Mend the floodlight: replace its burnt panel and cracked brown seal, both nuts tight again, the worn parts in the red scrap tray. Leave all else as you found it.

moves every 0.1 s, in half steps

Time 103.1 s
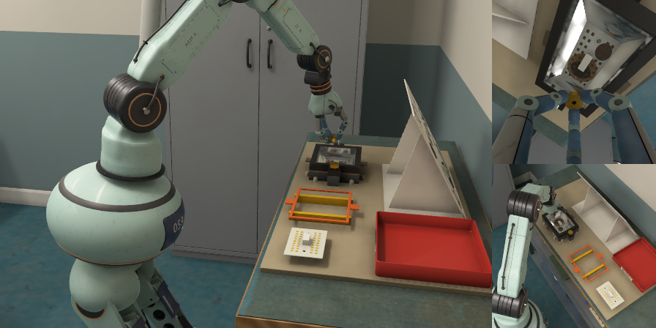C520 R561629670529594518407522531021t500482646i516509645m484510646e490514619

R466500435535580499500
R464500434534588508500
R463500429533592518500
R463500427533594524500
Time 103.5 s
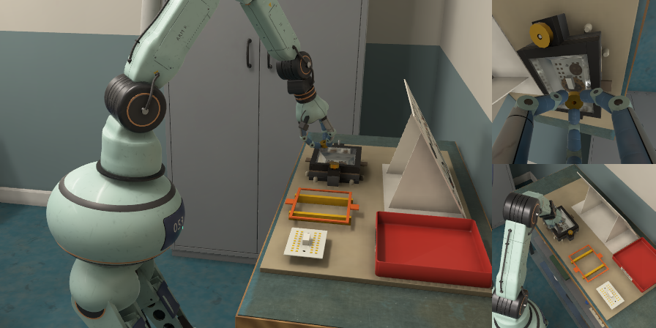C520 R554629655538590520446504584021t500482646i516509645m484510646e483506610

R466502429526592528500
R466504429518592535500
R466504429510590541500
R464504428504592544500
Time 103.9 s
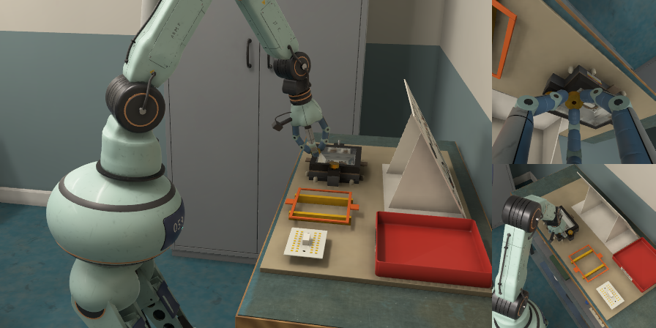C520 R546630639526596511513485598021t500482646i516509645m484510646e480503605

R466514429499588544500
R469534435496588538500
R479558451494572528500
R491576477496538516500
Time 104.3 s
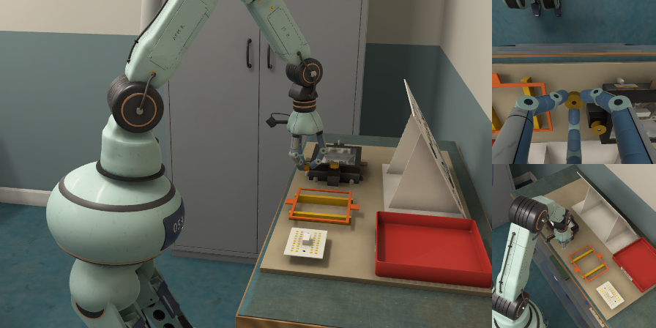C520 R538637625503600501570498571021t500482646i516509645m484510646e486507603

R499574496
R500552500500502500500t500520489i477487485m524485484
R499528499
R500510500
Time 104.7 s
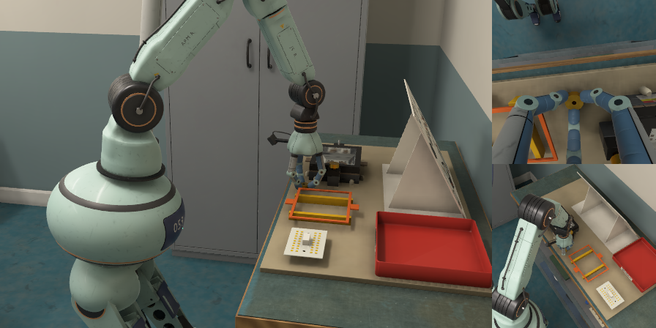C520 R538649624500600500574500567021t500482646i516509645m484509646e494513605

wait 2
R500504500t500516492i481489489m520488488
Rt500506497i492495496m508495496
Rt500499500i501500500m499500500
Rt500497500i502501500m498501500
Rt500496500i504502500m496502500
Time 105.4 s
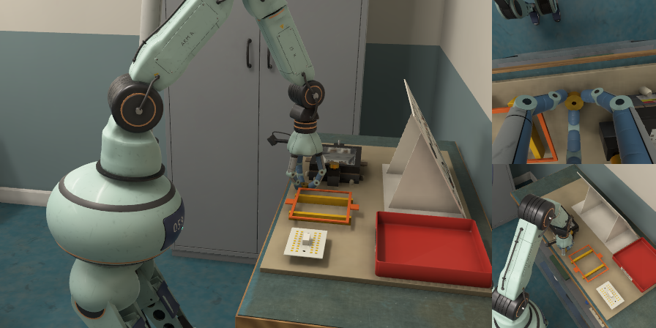C520 R538649624501600500574500567025t500480646i518510646m482510646e494513605

Rt500493500i506503500m495503500
Ri506503501m495503501
Ri503502501m497502501
R500498500
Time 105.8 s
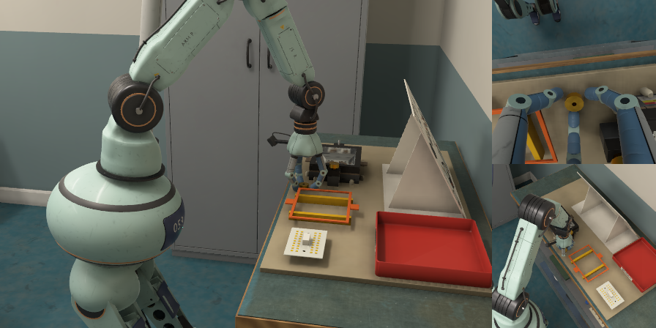C520 R538649624500600500574500567037t500473646i523513646m477513647e494513605

R500486500
R500468500t500499500i501500500m499501500
R500440500
R500420500500504500500
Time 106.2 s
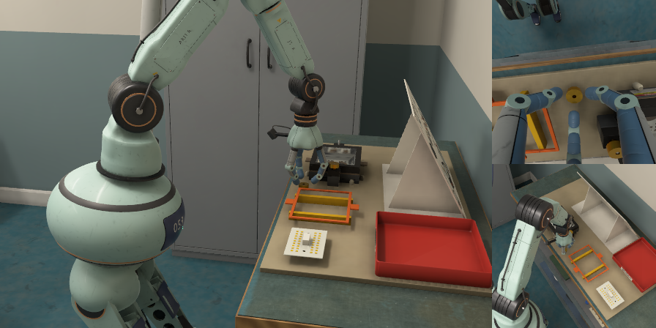C520 R538642624501600500574499567039t500472646i524514646m476514647e489509604

R501424501500530500500
R506446503501562501500
R510468504501582501500
R514482506501590501500
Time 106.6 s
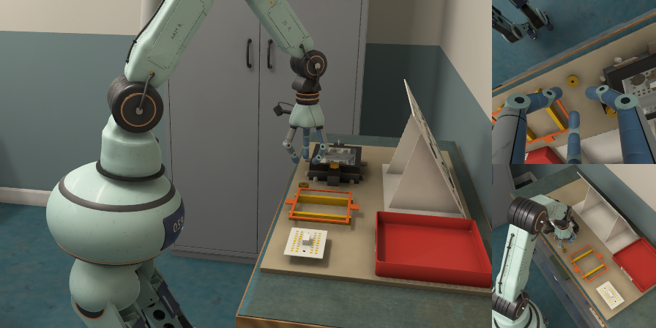C520 R539629625501600500594499533040t500472646i524514646m476514647e482504602

R517490508501594501500
R518496510500594500500
R521498510500594500500
R521498510501594501500
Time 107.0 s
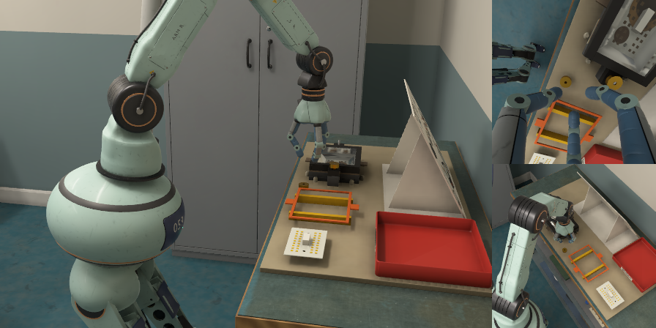C520 R543628627501600500593499464040t500472646i524514646m476514647e484506603

R521500510503594500500
R521500510501594499500
R521500510500594500500
R521498510500594500500
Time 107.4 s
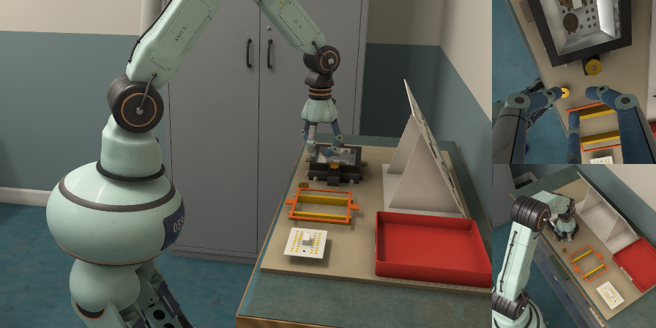C520 R548628629500600500547500411040t500472646i524514646m476514647e487508604

R521500510500592500500
R524500510503594500500
R525500511503594500500
R524498510500592500500
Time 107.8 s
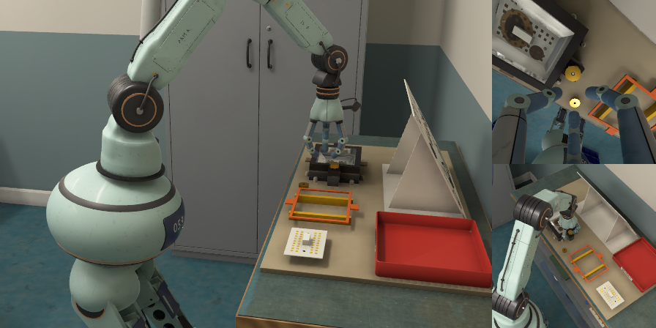C520 R553628631500600501479501402040t500472646i524514646m476514647e490510605

R525498511500592500500
R528500514500586500500
R525500511500564500500
R517500506500540500500
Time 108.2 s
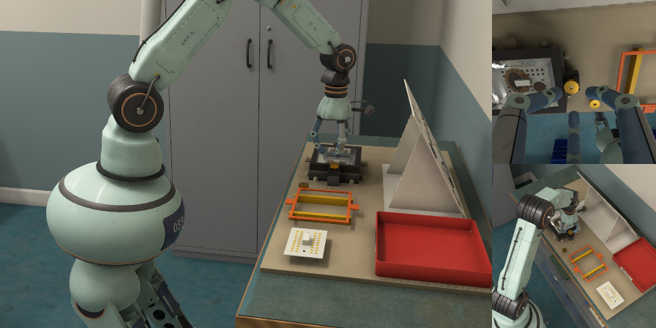C520 R559627634500600500427500432040t500472646i524514646m476514647e493513607

R508500503501520499500
hold
hold
R499510501
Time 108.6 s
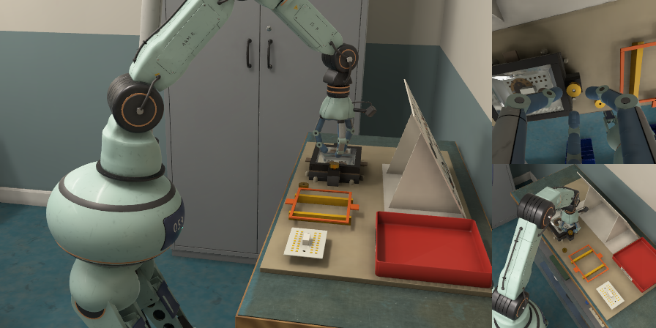C520 R560627634501600500421501439040t500472646i524514646m476514647e494514607

R497520500499498501500
R497532500
R499538501
R499534501
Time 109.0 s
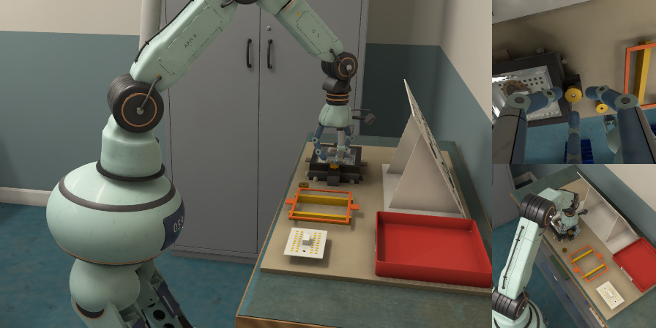C520 R559634634500600500421500438040t500472646i524514646m476514647e497516608

R500524500
hold
hold
R500500500
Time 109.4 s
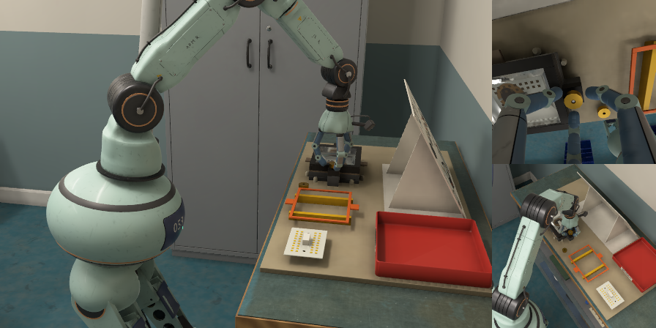C520 R559637634500600500421500438040t500472646i524514646m476514647e498518609

Rt500504500i496498500m505497500
hold
Rt500504500i496498500m505497500
Rt500504500i496498500m505497500
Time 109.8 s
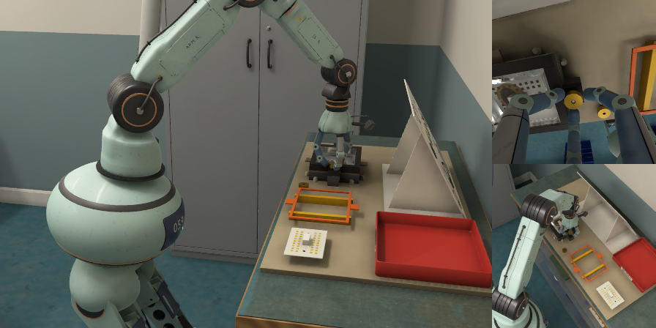C520 R559637634500600500421500438030t500476646i520512647m481511647e498518609

Rt500504500i496498500m505497500
Rt500504501i496498500m505497500
Rt500499500i496498500m501499499
Rt500503498i496497498m506497497
Rt500512494i486492492m516491491
Rt500517493i481489489m521488488
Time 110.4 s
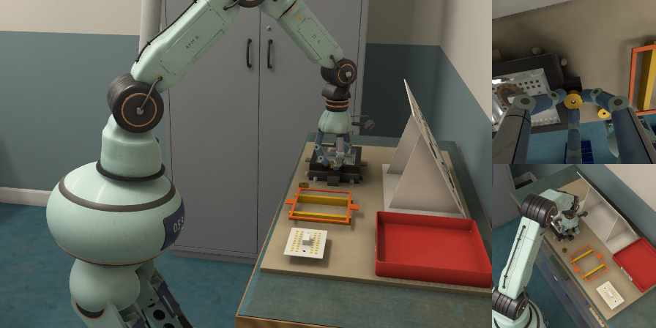C520 R559637634500600500421500438022t500480646i516509646m484509646e498518609

Rm520489489
Rt500514494m519489489
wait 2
R500498500500454500500
R500498500500408500500
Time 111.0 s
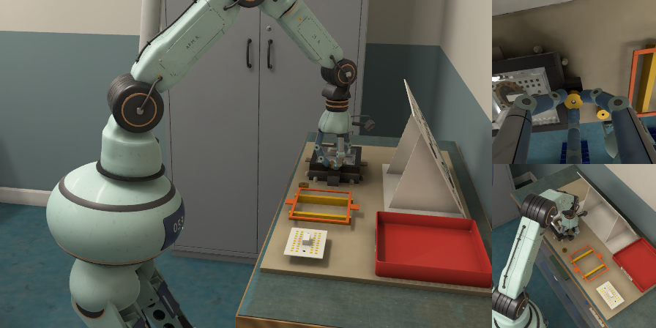C520 R559637634500600500430500429021t500480646i516510646m485509646e498518609

R500500500499390499500t500515493i482489489m520488488
R500500500499390499500t500517492i479487487m523487486
R499498501500390500500t500519490i477486484m525485483
R499498501499392501500t500520489i475485483m526485482
